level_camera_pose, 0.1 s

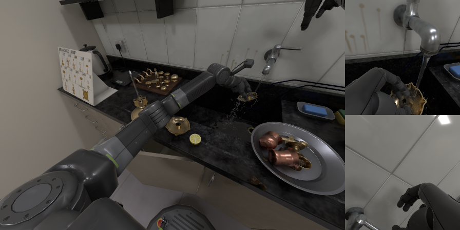R 428 88 466, 40 86 31, 69 -50 52, 34, tips 15 23 124, 24 71 125, 6 72 125, -10 40 66, -22 39 59. L 335 370 458, 56 76 -33, -51 0 -86, 15, tips 14 -31 124, 25 -60 125, 7 -63 125, -10 -43 56, -22 -42 51. Base. Head 30 38. Camera 446, -6 72 69, 100 8 0
R607522366540586531569450552034t500500500i500500500m500500500r500500500l500500500 L584593364556576467449500414015t500500500i500500500m500500500r500500500l500500500 B500500500 E500500

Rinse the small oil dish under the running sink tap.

Ri500501500m500500499l501501499 L583592364556576467449500414000t503475490i497513495m499513494
